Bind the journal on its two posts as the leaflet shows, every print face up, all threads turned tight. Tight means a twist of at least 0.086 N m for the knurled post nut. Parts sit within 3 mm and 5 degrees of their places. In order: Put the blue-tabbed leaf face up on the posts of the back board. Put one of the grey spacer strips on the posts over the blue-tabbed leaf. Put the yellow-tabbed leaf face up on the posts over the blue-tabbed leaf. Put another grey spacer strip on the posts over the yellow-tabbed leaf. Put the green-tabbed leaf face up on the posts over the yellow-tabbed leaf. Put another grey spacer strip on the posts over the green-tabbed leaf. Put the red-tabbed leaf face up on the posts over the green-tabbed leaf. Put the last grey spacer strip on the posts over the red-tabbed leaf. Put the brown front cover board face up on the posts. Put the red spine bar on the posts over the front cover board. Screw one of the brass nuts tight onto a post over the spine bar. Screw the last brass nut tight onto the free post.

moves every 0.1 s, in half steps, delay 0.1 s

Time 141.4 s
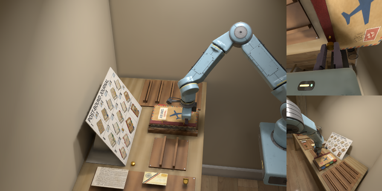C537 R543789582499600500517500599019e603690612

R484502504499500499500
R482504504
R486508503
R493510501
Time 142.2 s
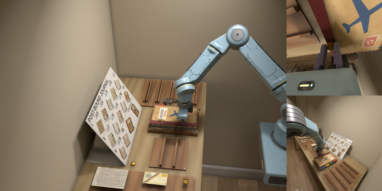C537 R539791583500600499517501599019e600693612

hold
hold
R504508499500548500500e490470465
R508504497501594499500e481436421
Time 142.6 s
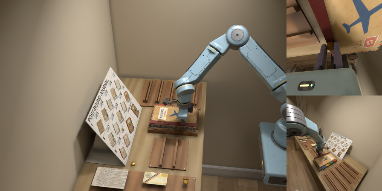C537 R539791584500600499521501598019e599693611

R509502494503608497500e474432402
R506502494501610499500e478452421
R503502494500610500500e486472446
R501500493500610500500
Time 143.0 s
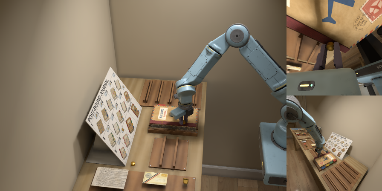C537 R540791582501600500586500552019e595681595

R500500492501612499500
R500502492501612499500
R497502492500614500500
R494502491500616500500
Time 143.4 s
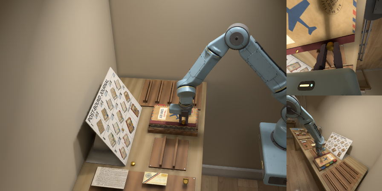C537 R541791581500600500595499470019e593677585

R493502493501618499500
R490502496501616499500
R489502497501616499500
R489502500500616500500
